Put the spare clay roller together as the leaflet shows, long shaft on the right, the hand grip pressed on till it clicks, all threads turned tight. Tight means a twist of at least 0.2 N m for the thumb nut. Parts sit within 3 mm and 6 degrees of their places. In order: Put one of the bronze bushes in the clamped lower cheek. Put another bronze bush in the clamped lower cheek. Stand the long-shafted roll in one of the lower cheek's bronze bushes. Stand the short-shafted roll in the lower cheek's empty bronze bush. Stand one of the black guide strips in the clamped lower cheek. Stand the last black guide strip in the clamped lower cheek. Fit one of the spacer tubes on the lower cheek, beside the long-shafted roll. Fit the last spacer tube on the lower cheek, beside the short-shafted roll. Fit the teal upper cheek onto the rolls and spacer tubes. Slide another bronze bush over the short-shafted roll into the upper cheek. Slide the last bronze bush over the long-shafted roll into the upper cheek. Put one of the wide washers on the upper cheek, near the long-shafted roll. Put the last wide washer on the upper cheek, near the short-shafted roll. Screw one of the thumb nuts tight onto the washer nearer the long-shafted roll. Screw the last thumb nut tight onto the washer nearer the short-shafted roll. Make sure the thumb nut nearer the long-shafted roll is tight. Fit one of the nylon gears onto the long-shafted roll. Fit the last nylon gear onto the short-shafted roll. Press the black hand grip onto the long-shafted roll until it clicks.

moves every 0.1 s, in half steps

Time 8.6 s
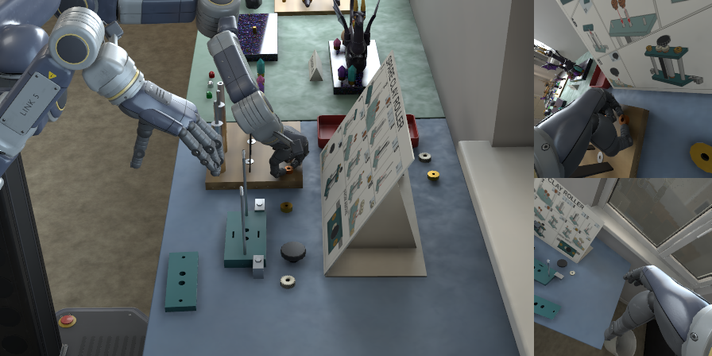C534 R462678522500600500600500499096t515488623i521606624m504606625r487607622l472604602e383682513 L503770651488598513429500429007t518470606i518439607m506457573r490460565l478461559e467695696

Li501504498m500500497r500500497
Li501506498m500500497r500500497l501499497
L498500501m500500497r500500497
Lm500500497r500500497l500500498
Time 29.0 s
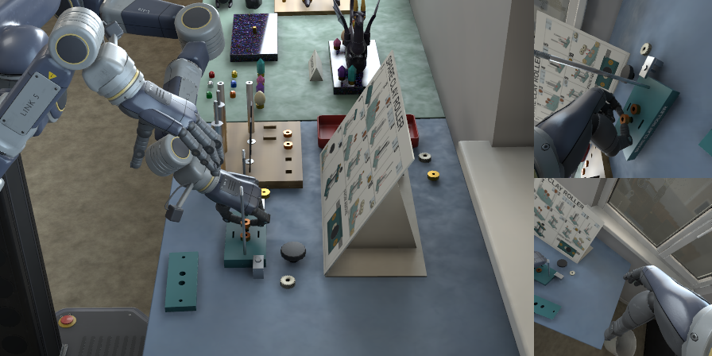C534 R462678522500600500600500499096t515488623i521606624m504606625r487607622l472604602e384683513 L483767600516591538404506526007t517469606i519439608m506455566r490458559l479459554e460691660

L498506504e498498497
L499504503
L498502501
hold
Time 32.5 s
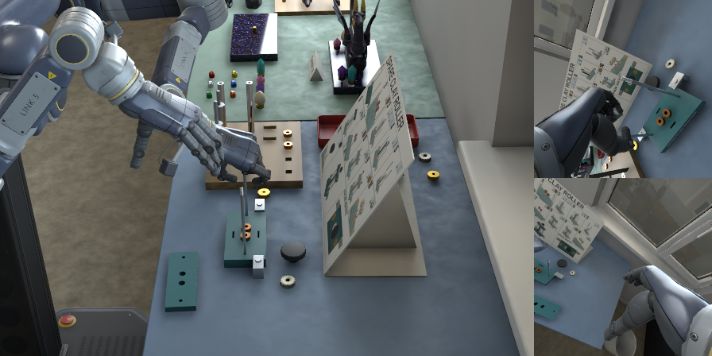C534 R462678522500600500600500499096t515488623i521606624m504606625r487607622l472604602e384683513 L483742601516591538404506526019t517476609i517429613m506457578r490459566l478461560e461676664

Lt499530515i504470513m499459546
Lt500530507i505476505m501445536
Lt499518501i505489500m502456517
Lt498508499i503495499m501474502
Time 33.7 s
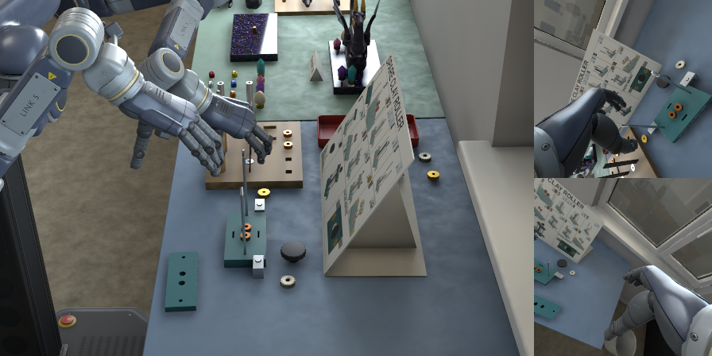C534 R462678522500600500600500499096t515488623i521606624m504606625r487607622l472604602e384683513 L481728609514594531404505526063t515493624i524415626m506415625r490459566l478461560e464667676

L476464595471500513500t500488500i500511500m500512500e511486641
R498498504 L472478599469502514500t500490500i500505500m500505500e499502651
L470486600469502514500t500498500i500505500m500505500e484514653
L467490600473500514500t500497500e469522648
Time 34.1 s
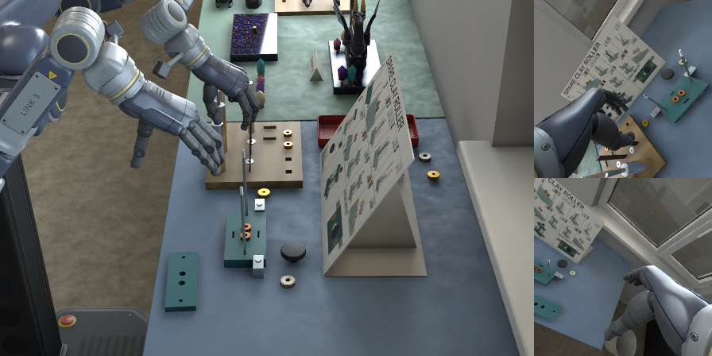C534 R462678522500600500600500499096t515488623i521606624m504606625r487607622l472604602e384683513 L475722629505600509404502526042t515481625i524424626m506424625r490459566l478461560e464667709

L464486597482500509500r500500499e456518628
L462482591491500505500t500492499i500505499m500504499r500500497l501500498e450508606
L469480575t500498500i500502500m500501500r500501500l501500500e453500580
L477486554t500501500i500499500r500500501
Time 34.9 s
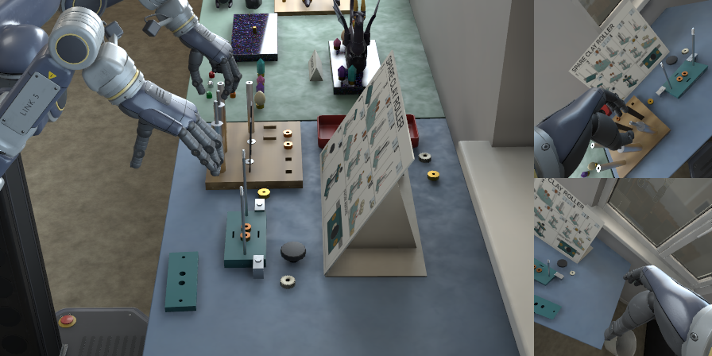C534 R462678522500600500600500499096t515488623i521606624m504606625r487607622l472604602e384683513 L466720652500600500404500526037t515479624i524427625m506428625r490460566l479461560e451670738

hold
hold
hold
hold
L501508502
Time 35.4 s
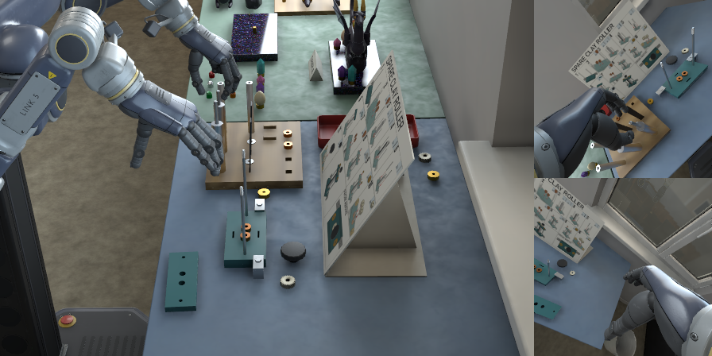C534 R462678522500600500600500499096t515488623i521606624m504606625r487607622l472604602e384683513 L466720652500600500404500526037t515479624i524427625m506428625r490460566l479461560e451670738

L501520502499500498500
L501534502
L499544503
L498550501e504518500
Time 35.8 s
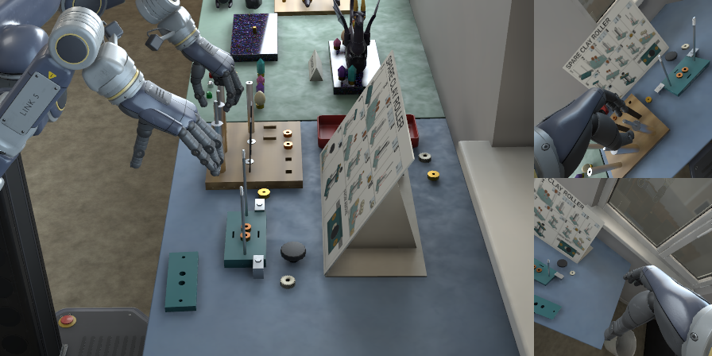C534 R462678522500600500600500499096t515488623i521606624m504606625r487607622l472604602e384683513 L467728652500600500404500526037t515479624i524427625m506428625r490460566l479461560e452674738

L498552501
L497548502
L497540502t500495500i500504500m500504500
L498530501m500505500
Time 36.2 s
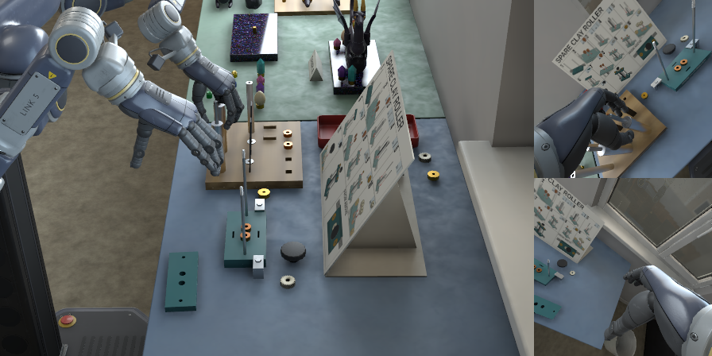C534 R462678522500600500600500499096t515488623i521606624m504606625r487607622l472604602e384683513 L466739652500600500404500526032t515477624i524429625m506430625r490460566l479461560e453679737

L498520501t500495500i500504500m500505500
Lt500496500i500504500m500505500
Lt500496500i500504500m500505500
Lt500496500i500504500m500505500
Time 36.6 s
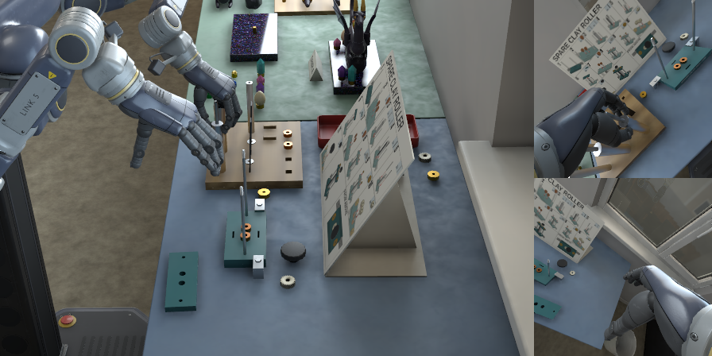C534 R462678522500600500600500499096t515488623i521606624m504606625r487607622l472604602e384683513 L466740652500600500404500526022t515472625i524434625m506436625r490460566l479461560e453681737

Lt500496500i500504500m500505500
Lt500501500i500504500m501500500
hold
L498500504t501488497i499504499m500506498r500500499l500500499
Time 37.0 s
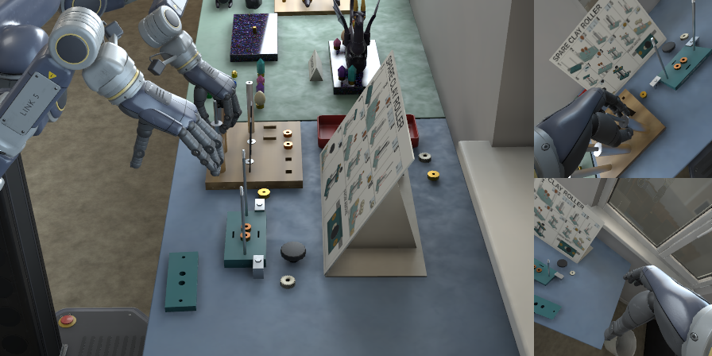C534 R462678522500600500600500499096t515488623i521606624m504606625r487607622l472604602e384683513 L467740652501600500404501526021t515473625i524438626m507437626r490460566l479461559e453681737

Lt502476492i499507497m499511495r500500497l500500497
Li499508497l501500497
Lt501479493r500500497
L498498501t501480494i498509497m500511496r500500497l501499498
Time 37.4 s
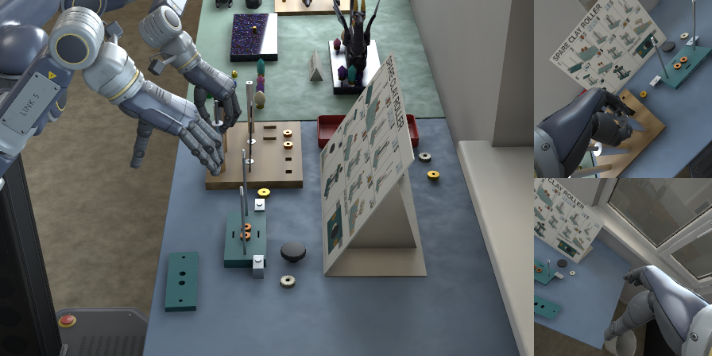C534 R462678522500600500600500499096t515488623i521606624m504606625r487607622l472604602e384683513 L466740652501600500404501526017t515470624i524437625m506438625r490460563l479461556e453681737

L498490501l501500498
L498482501r500500497l500500498
L498476501l500500498
L498474497r500499497l500500498e502484496
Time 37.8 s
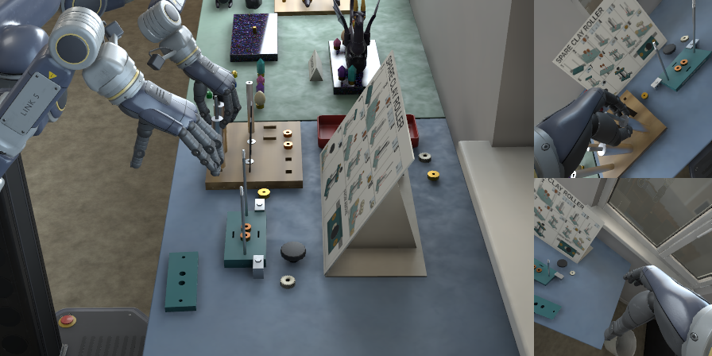C534 R462678522500600500600500499096t515488623i521606624m504606625r487607622l472604602e384683513 L467737652501600500404501526017t515470624i524437625m507437626r490460559l479460554e453680737

L501478478t502477492i498510497m499512495l500499498e517484473
L503480456t502475491i498512496m499514494r500499498e532488450
L503476432t502472489i498513495m499515493r500499498l500499499e543488424
L503468414l500499499e546486403
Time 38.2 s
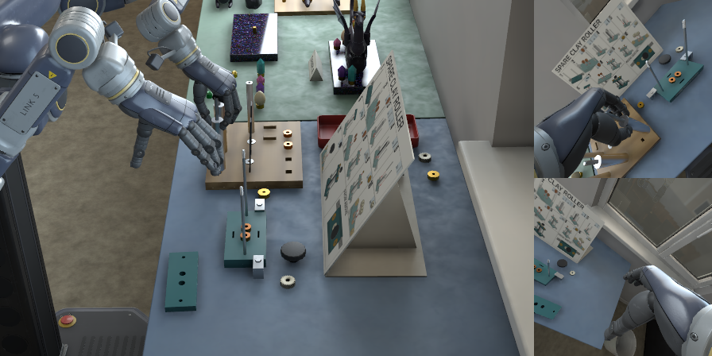C534 R462678522500600500600500499096t515488623i521606624m504606625r487607622l472604602e384683513 L468732640500600500404500526017t515469624i523438625m506438626r490458557l478459552e459677727

L502462407r499499499e540482400
L502460407r499499499l500499499e529478402
L507464409e519482401
L515472409e512490406
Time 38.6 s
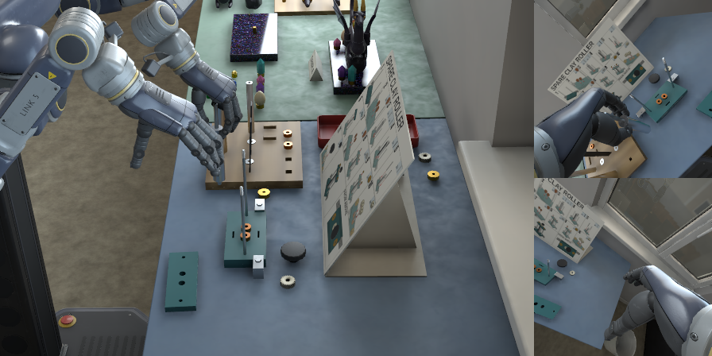C534 R462678522500600500600500499096t515488623i521606624m504606625r487607622l472604602e384683513 L469724619500600500403500526017t515469624i523438625m506438626r490458556l478458551e466672704

L523486408e508500413
L533502409e503508416
L539518415e499514426
L543528424e496518432
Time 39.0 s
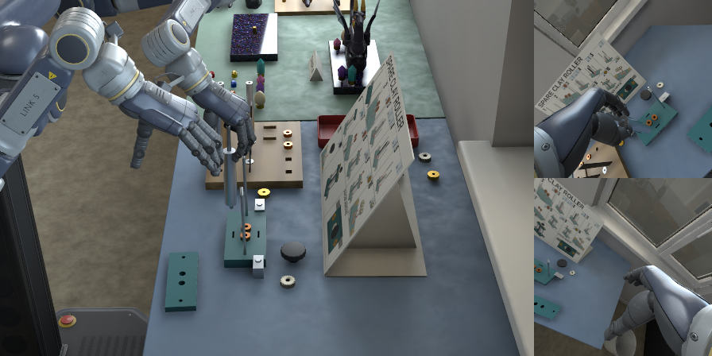C534 R462678522500600500600500499096t515488623i521606624m504606625r487607622l472604602e384683513 L477726599500600501403500526017t515469624i523438625m506438626r490458556l478458551e467673686

L535530443e496518451
L526528463
L513522483
L502518496
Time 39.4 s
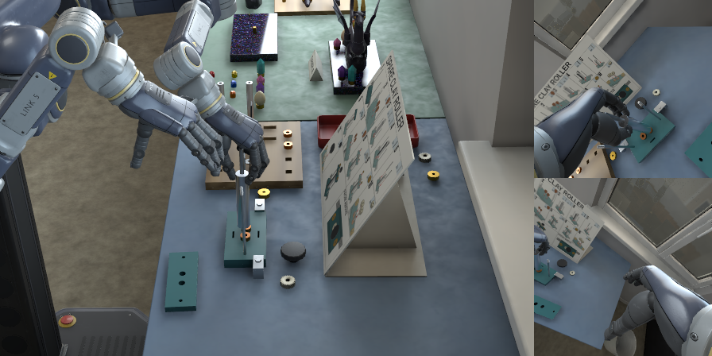C534 R462678522500600500600500499096t515488623i521606624m504606625r487607622l472604602e384683513 L482732591500600500404500526017t515469624i523438625m506438626r490457556l478458551e466677677

L499508503
hold
hold
hold
hold
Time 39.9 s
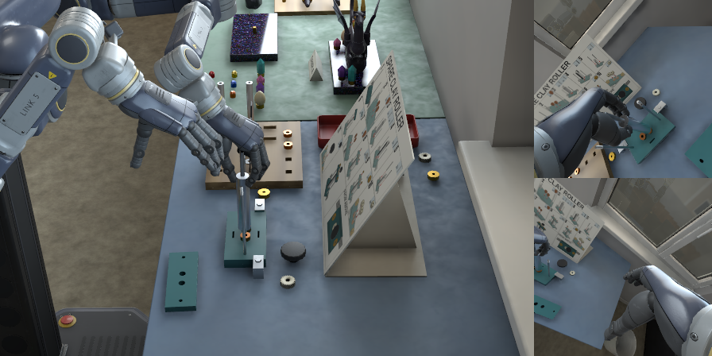C534 R462678522500600500600500499096t515488623i521606624m504606625r487607622l472604602e384683513 L482733592500600500404500526017t515469624i523438625m506438626r490458556l478458551e466678678

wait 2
L498500501
L497504499503500498500
L496506500
L496504500502500499500
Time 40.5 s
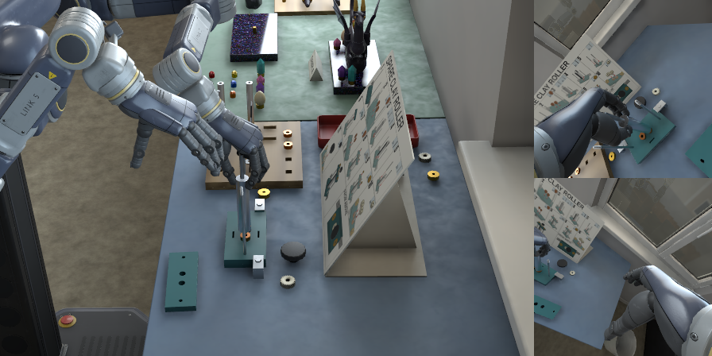C534 R462678522500600500600500499096t515488623i521606624m504606625r487607622l472604602e384683513 L482734591501600502404501526017t515469624i523438625m506438626r490458556l478458551e466678676

L498504501
L499506503
L498506504
L498510504
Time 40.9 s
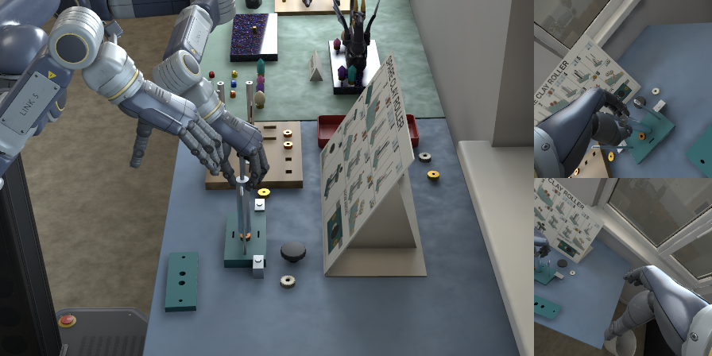C534 R461678522500600500600500499096t515488623i521606624m504606625r487607622l472604602e384683513 L482735591502600502404501526016t515469624i523438625m506438625r490457556l478458551e466679676

L498514504
L498516504
L498498501500500500500
hold
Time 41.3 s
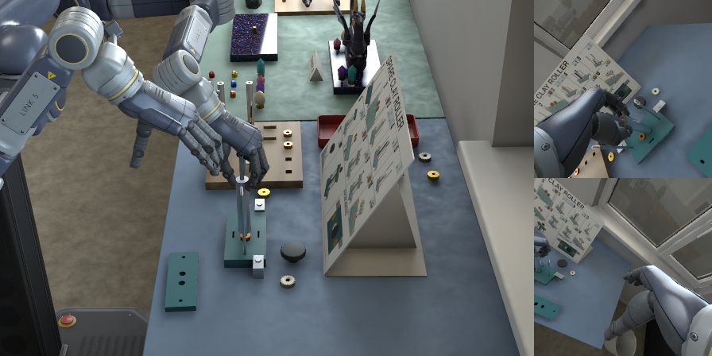C534 R462678522500600500600500499096t515488623i521606624m504606625r487607622l472604602e384683513 L482735591502600501404501526017t515469624i523438625m506438625r490457556l478458551e466679676

hold
hold
hold
hold
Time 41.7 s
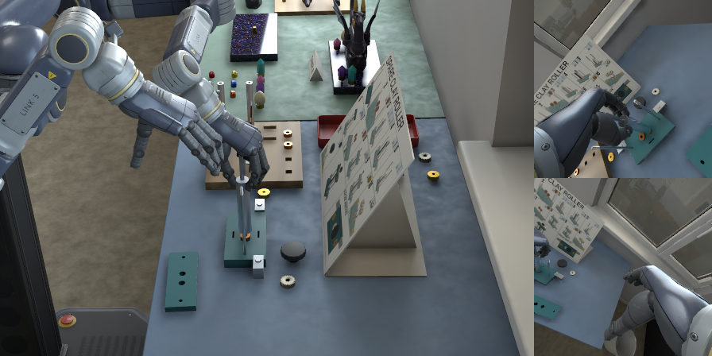C534 R462678522500600500600500499096t515488623i521606624m504606625r487607622l472604602e384683513 L482735591502600501404501526017t515469624i523438625m506438625r490458556l478458551e466679676

L499496503
L499494503
L499492503
L498490501
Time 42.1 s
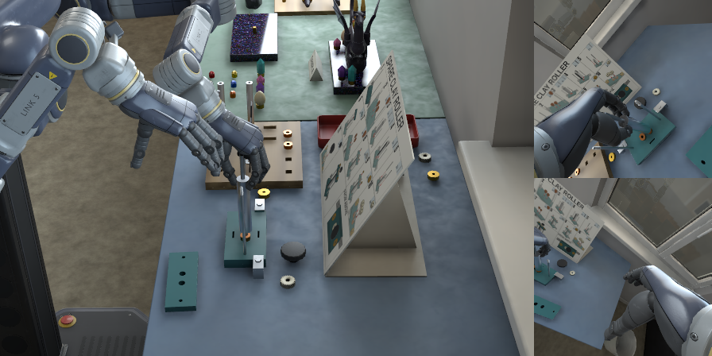C534 R462678522500600500600500499096t515488623i521606624m504606625r487607622l472604602e384683513 L482734591502600502404501526017t515469624i523438625m506438625r490458556l478458551e466679676

hold
L497494502
hold
hold
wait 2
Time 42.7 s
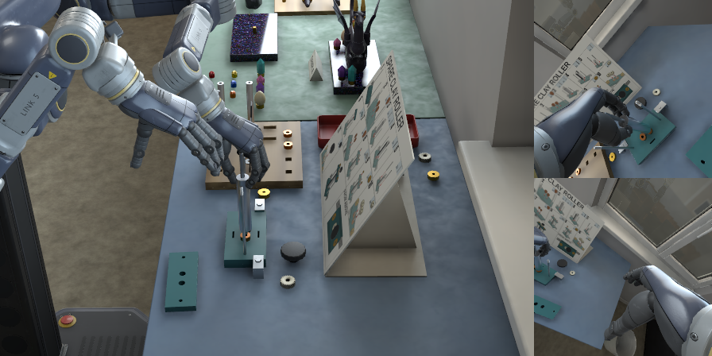C534 R462678522500600500600500499096t515488623i521606624m504606625r487607622l472604602e384683513 L482734591502600501404501526017t515469624i523438625m506438625r490457556l478458551e466679676

Lt501473489i498512496r500499500
hold
hold
L498500501
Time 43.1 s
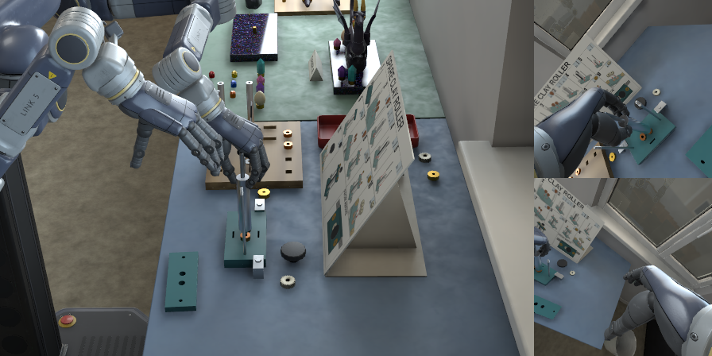C534 R462678522500600500600500499096t515488623i521606624m504606625r487607622l472604602e384683513 L482734591502600501404501526017t515469624i523438625m506438625r490457556l478458551e466679676

L497502502501500502500
L497504502
L497504502
L498504501
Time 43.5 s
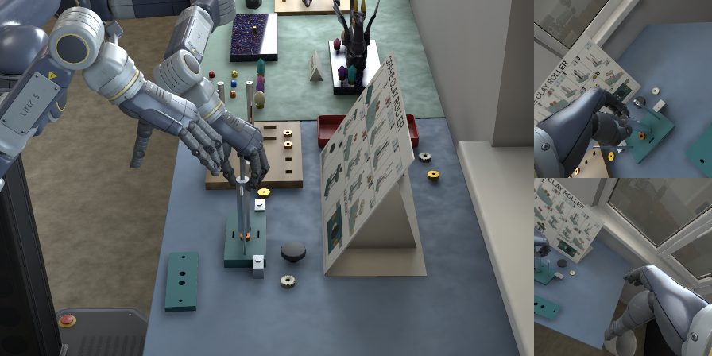C534 R462678522500600500600500499096t515488623i521606624m504606625r487607622l472604602e384683513 L482735591501600502404500526017t515469624i523438625m506438625r490457556l478458551e466679676

L498504504
L498508504
L498512504
L497516502
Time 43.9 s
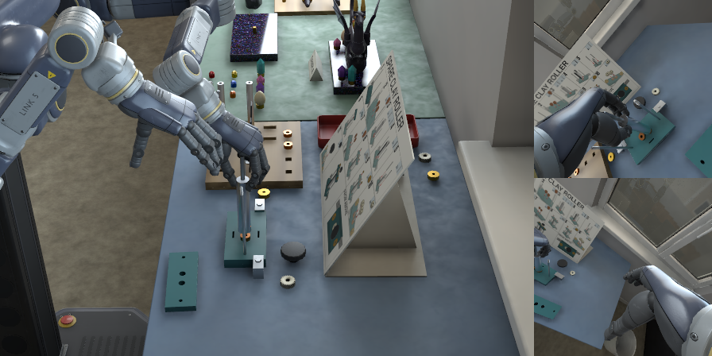C534 R461678522500600500600500499096t515488623i521606624m504606625r487607622l472604602e384683513 L482735591501600501404501526016t515469624i523438625m506438625r490457556l478458551e466680676

L498498501
hold
L499500503t502473490m499516492
hold
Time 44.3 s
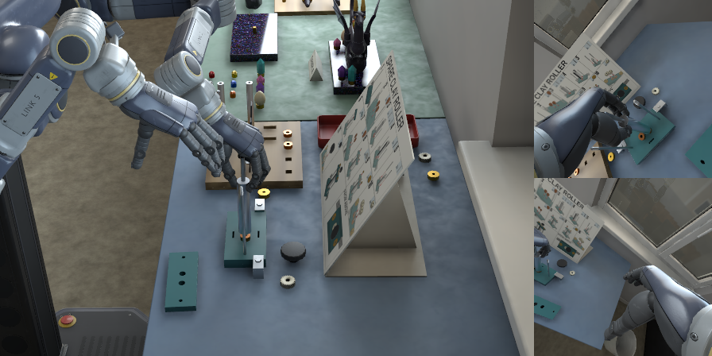C534 R462678522500600500600500499096t515488623i521606624m504606625r487607622l472604602e384683513 L482736591501600502404500526017t515469624i523438625m506438625r490457556l478458551e466680676

hold
hold
L497496502
L497498502499500498500
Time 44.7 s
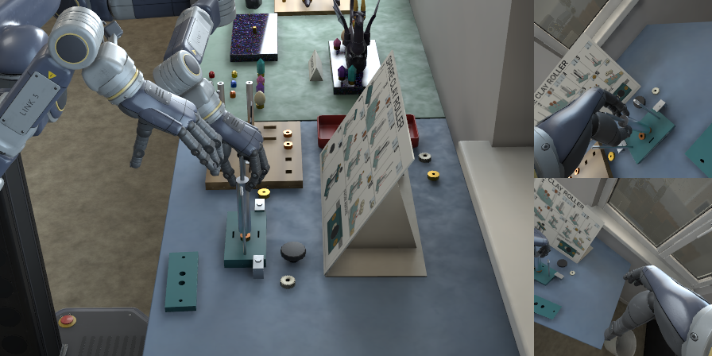C534 R462678522500600500600500499096t515488623i521606624m504606625r487607622l472604602e384683513 L482735591501600502404500526017t514469624i523438625m505438625r490457556l478458551e466680676

L495500503498500497500
L496504505
L498506504
L497508502
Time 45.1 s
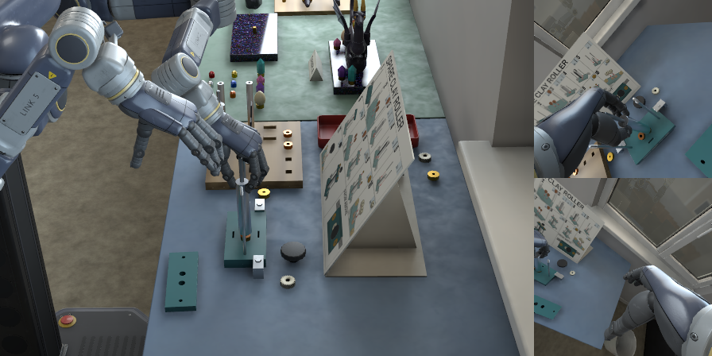C534 R462678522500600500600500499096t515488623i521606624m504606625r487607622l472604602e384683513 L481737591502600501404502526017t514469624i523438625m505438625r490457556l478458551e466681677

L498506501
hold
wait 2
L498500504t501482494i499508497m500510495
L498502504t500496499i500502499m500503499
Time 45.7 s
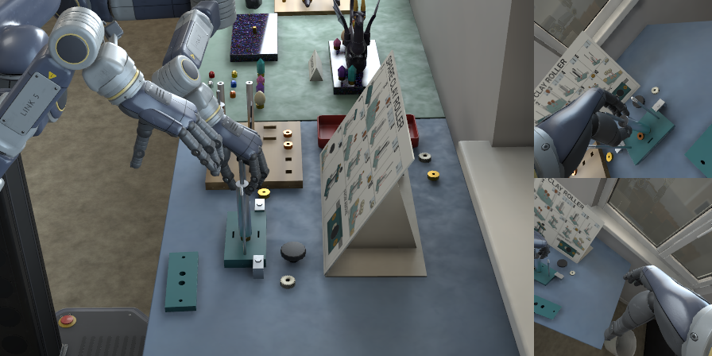C534 R462678522500600500600500499096t515488623i521606624m504606625r487607622l472604602e384683513 L481738591502600501404502526017t514470624i523438625m505438625r490457556l478458551e466682676

Lt500501500i500499500m500499500
Lt500502500i500498500m500498500
Lt500503500i500496500m500497500
Lt500505500i500494500m500495500r500501501l500500501
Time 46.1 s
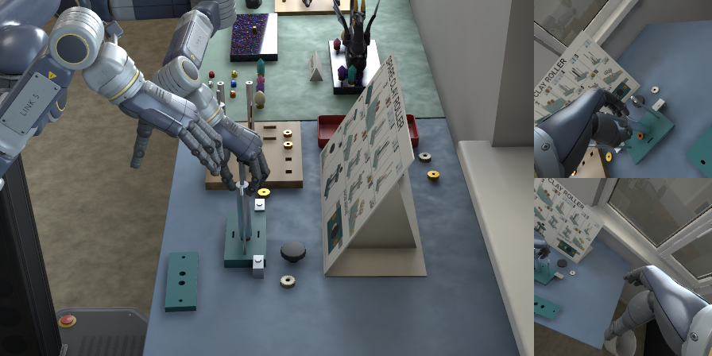C534 R462678522500600500600500499096t515488623i521606624m504606625r487607622l472604602e384683513 L481738591502600501404502526023t514473624i524435625m505435625r490457556l478458551e466682677

Lt500505500i500494501m500494500r500502503l500502504
Li500497501m501496500r500503504l500501503
L498498501t501501500r500501506l501501504
L498488501r500501504l500500503
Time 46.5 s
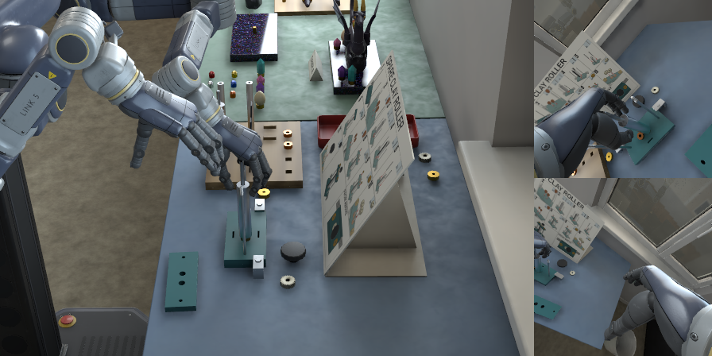C534 R462678522500600500600500499096t515488623i521606624m504606625r487607622l472604602e384683513 L481738591502600501404502526032t514477624i524430626m506430625r490460560l478459554e466682676

L497474502l500500503
L497462502r500500502
L498454501r500500502l501500502e498472501
L502438503r500500502
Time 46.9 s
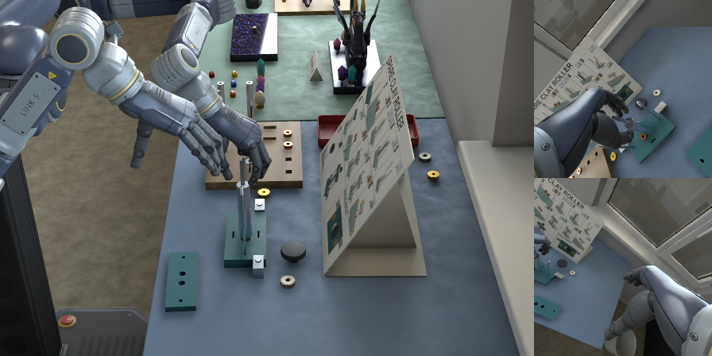C534 R462678522500600500600500499096t515488623i521606624m504606625r487607622l472604602e384683513 L481730591502600501404502526032t515477624i524430626m506430625r490460564l478460558e466678677

L504426507t500502500i500497500m500498500r500500502
L507436512l500501501
L513458520m500498500
L513488541e505490539
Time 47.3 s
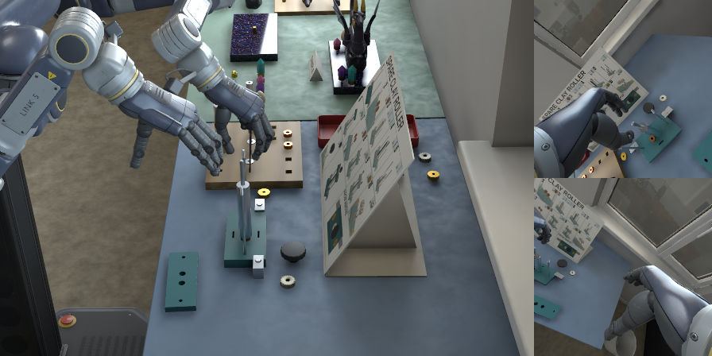C534 R462678522500600500600500499096t515488623i521606624m504606625r487607622l472604602e384683513 L484718594502600501404502526036t515479624i524427626m506428625r490460566l478460559e466672679

L512510561e508498559
L503524581e507510573
L492528594e503512585
L483524599502498499500
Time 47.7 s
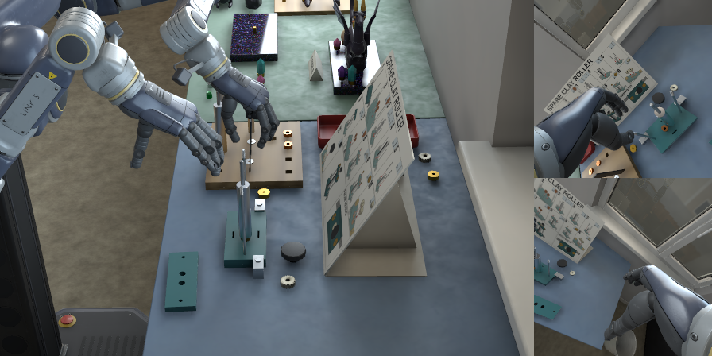C534 R462678522500600500600500499096t515488623i521606624m504606625r487607622l472604602e384683513 L485722610502600501404502526037t515479624i524427626m506427625r490460566l478461559e467673695

L477518601504494500500
L474512598507490500500e487496571
L471506598509486499500
L470502596510482501500
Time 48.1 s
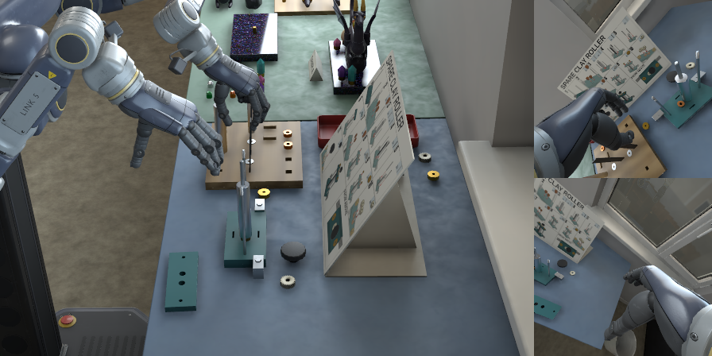C534 R462678522500600500600500499096t515488623i521606624m504606625r487607622l472604602e384683513 L480725632503600505402502519037t515479624i524427626m506427625r490460566l478461559e464673713

L468498597512480500500e481486556
L468494597512482500500e475480555
L466492598512482500500e472484557
L465490596510484501500e466488563
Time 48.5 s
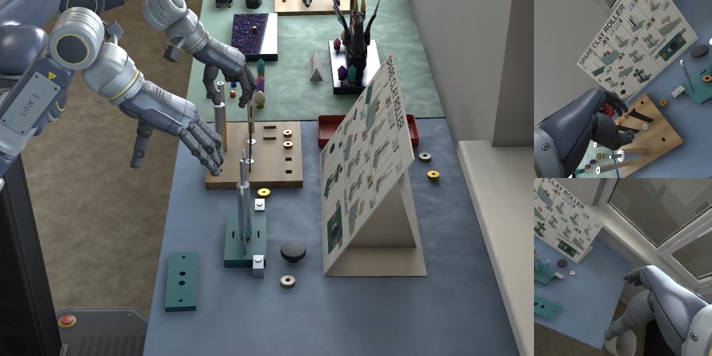C534 R462678522500600500600500499096t515488623i521606624m504606625r487607622l472604602e384683513 L473724653502599513400502506037t515479624i524427626m506427625r490460566l478461559e459670726

L467488591507488500500e455474568
L473492578e449478566
L477496559e455492553
L488504533e470492532
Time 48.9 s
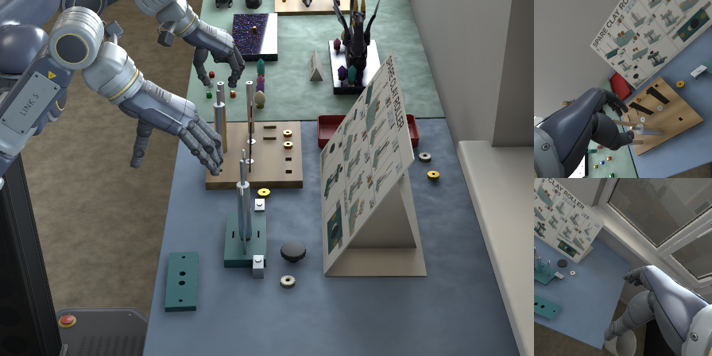C534 R462678522500600500600500499096t515488623i521606624m504606625r487607622l472604602e384683513 L467723670502599516400502500037t515479624i524427626m506427625r490460566l478461559e449667740

L496512512e489490509
L499510503e498494497
hold
hold
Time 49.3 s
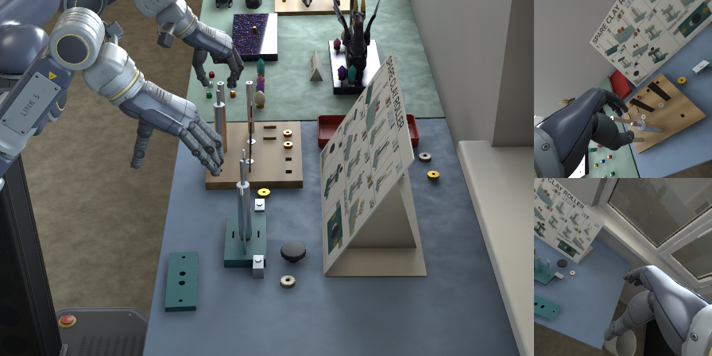C534 R462678522500600500600500499096t515488623i521606624m504606625r487607622l472604602e384683513 L467724672501599517400501500037t515479624i524427626m506427625r490460566l478461559e447665741

L497498502
hold
hold
hold
L498510501
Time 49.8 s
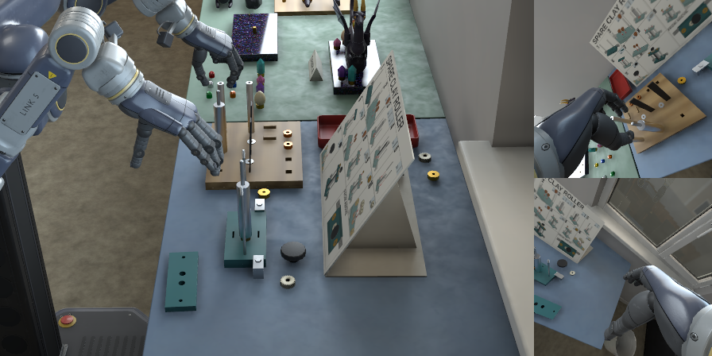C534 R462678522500600500600500499096t515488623i521606624m504606625r487607622l472604602e384683513 L467724672501599517400501500037t515479624i524427626m506427625r490460566l478461559e447665741

L497524502
L495538503
L497548502
L497550502
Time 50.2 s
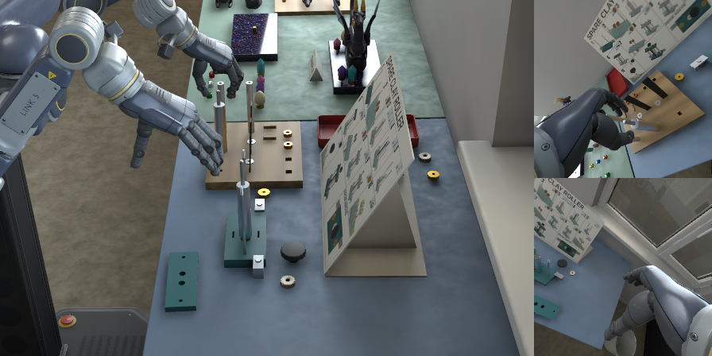C534 R462678522500600500600500499096t515488623i521606624m504606625r487607622l472604602e384683513 L466732672501599517400501500037t515479624i524427626m506427625r490460566l478461559e449669741

L498546501t500495500i500505500m500505500e510518494
L498534501i500506500
L499520503t500495500i500506500m500505500
Lt500495500i500506500m500506500
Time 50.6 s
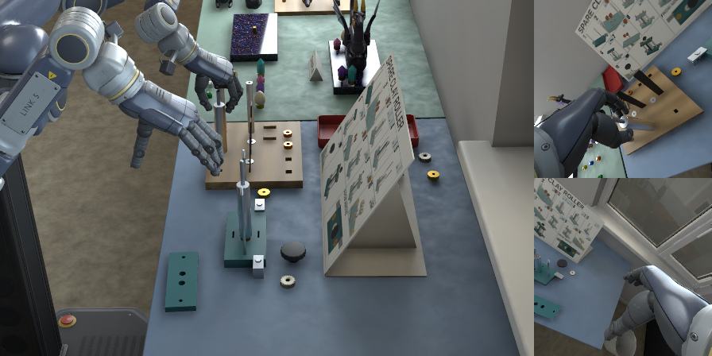C534 R462678522500600500600500499096t515488623i521606624m504606625r487607622l472604602e384683513 L467740672501599517400501501027t515474624i524433626m506432626r490460566l478461559e451673739

L497502502t500496500i500506500m500505500
Lt500496500i500507500m500506500
Lt500501500i500502500m500506500
Lt501490497i499506498m500505498r500500499
